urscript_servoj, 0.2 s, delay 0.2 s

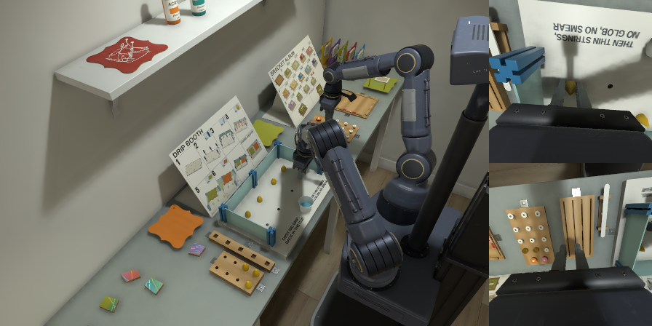R joints 2 20 -17 93 -15 63 -12, 447 -371 132, 0 1 -100, 0 100 1, 16. L joints -41 59 1 82 -24 50 58, 444 -129 20, 8 -2 -100, 0 100 -2, 20. Torso joints 470. Base. Camera 12 834 1097, 43 -58 -69, -83 -55 -6
servoj([0.0418, 0.3410, -0.2914, 1.6228, -0.2610, 1.0956, -0.2036]) # right
rq_move(218) # right
servoj([-0.7078, 1.0334, 0.0206, 1.4381, -0.4227, 0.8736, 1.0143]) # left
rq_move(208) # left
set_torso([0.470])
set_base([0.000, 0.000, 0.0000])

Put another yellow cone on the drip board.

servoj([0.0419, 0.3419, -0.2915, 1.6221, -0.2611, 1.0954, -0.2036]) # right
servoj([-0.7056, 1.0529, 0.0150, 1.4401, -0.4269, 0.8514, 1.0178]) # left
rq_move(254) # left
set_base([0.000, 0.000, 0.0002])
